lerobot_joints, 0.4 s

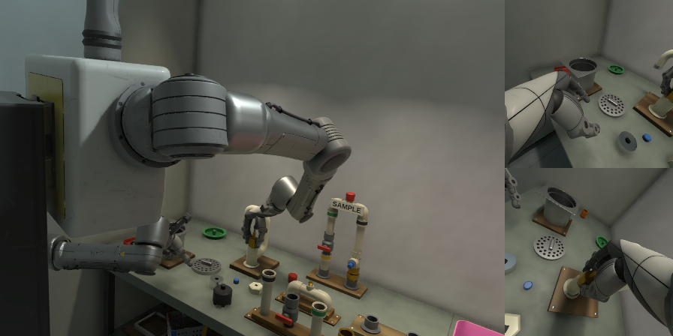R joints 85 11 -125 58 -3 24 93, 612 154 103, -1 -1 -100, 0 100 -1, 24, tips 15 31 134, 25 70 135, 6 71 136, -11 44 69. L joints -18 16 -51 120 -55 -94 140, 372 195 91, 63 -8 -77, -12 -99 0, 33, tips 13 -17 134, 16 -85 136, 7 -47 80, -11 -44 71. Torso joints 859. Base. Camera -203 -706 633, 65 72 -23, 75 -65 9
{"right_j1.pos": 85.4, "right_j2.pos": 10.6, "right_j3.pos": -125.2, "right_j4.pos": 57.9, "right_j5.pos": -3.4, "right_j6.pos": 24.5, "right_j7.pos": 93.0, "right_grip.pos": 23, "right_thumb_x.pos": 15.3, "right_thumb_y.pos": 30.6, "right_thumb_z.pos": 133.7, "right_index_x.pos": 25.5, "right_index_y.pos": 70.4, "right_index_z.pos": 135.5, "right_middle_x.pos": 6.3, "right_middle_y.pos": 70.7, "right_middle_z.pos": 135.5, "right_ring_x.pos": -10.6, "right_ring_y.pos": 43.7, "right_ring_z.pos": 68.6, "left_j1.pos": -17.6, "left_j2.pos": 16.4, "left_j3.pos": -51.4, "left_j4.pos": 119.8, "left_j5.pos": -55.0, "left_j6.pos": -94.2, "left_j7.pos": 139.6, "left_grip.pos": 32, "left_thumb_x.pos": 13.0, "left_thumb_y.pos": -16.7, "left_thumb_z.pos": 134.1, "left_index_x.pos": 16.0, "left_index_y.pos": -84.9, "left_index_z.pos": 135.7, "left_middle_x.pos": 6.9, "left_middle_y.pos": -47.0, "left_middle_z.pos": 80.2, "left_ring_x.pos": -10.6, "left_ring_y.pos": -43.6, "left_ring_z.pos": 70.8, "t1.pos": 858.7, "forward.pos": 0.0, "left.pos": 0.0, "turn_left.pos": 0.0}

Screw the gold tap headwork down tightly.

{"right_j1.pos": 94.8, "right_j2.pos": 8.6, "right_j3.pos": -132.6, "right_j4.pos": 82.6, "right_j5.pos": 20.0, "right_j6.pos": -24.4, "right_j7.pos": 122.5, "right_grip.pos": 8, "right_thumb_x.pos": 16.3, "right_thumb_y.pos": 50.6, "right_thumb_z.pos": 127.7, "right_index_x.pos": 23.7, "right_index_y.pos": 59.6, "right_index_z.pos": 132.1, "right_middle_x.pos": 6.3, "right_middle_y.pos": 59.5, "right_middle_z.pos": 131.2, "right_ring_x.pos": -10.5, "right_ring_y.pos": 44.3, "right_ring_z.pos": 63.8, "left_j1.pos": -17.7, "left_j2.pos": 16.4, "left_j3.pos": -51.4, "left_j4.pos": 119.8, "left_j5.pos": -55.1, "left_j6.pos": -94.2, "left_j7.pos": 139.7, "left_grip.pos": 32, "left_thumb_x.pos": 12.9, "left_thumb_y.pos": -17.6, "left_thumb_z.pos": 134.1, "left_index_x.pos": 16.0, "left_index_y.pos": -85.0, "left_index_z.pos": 135.7, "left_middle_x.pos": 6.2, "left_middle_y.pos": -46.5, "left_middle_z.pos": 80.0, "left_ring_x.pos": -10.6, "left_ring_y.pos": -44.1, "left_ring_z.pos": 70.2, "t1.pos": 859.1, "forward.pos": 0.0, "left.pos": -0.1, "turn_left.pos": 0.0}
